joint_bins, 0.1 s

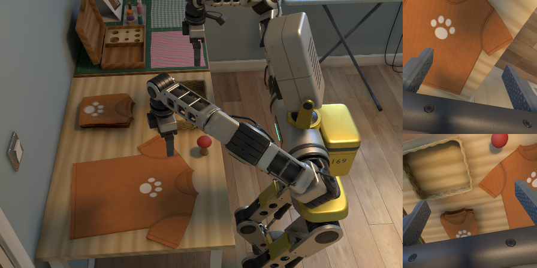R joints -8 133 36 95 -44 105 -152, 344 -313 399, 0 0 -100, 0 100 0, 110. L joints 137 6 -122 70 -38 89 -116, 458 26 325, 0 0 -100, -26 97 0, 90. Torso joints 378. Base. Camera 416 918 1271, -5 -69 -72, -100 7 0

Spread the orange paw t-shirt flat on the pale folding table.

128 128 128 128 128 128 128 255 130 129 123 137 130 120 140 197 128 128 128 128
